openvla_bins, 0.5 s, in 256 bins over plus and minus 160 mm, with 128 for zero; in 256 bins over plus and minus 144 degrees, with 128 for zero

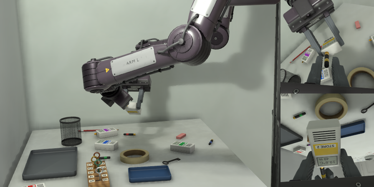R -32 42 1512, -14 84 -53, 97 1 -25, 44. L -59 26 1452, 24 30 92, 72 58 -38, 17. Base. Camera 535, -4 -98 -21

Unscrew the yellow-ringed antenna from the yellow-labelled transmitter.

128 128 128 128 128 128 79 127 128 128 140 144 177 39 128 128 128
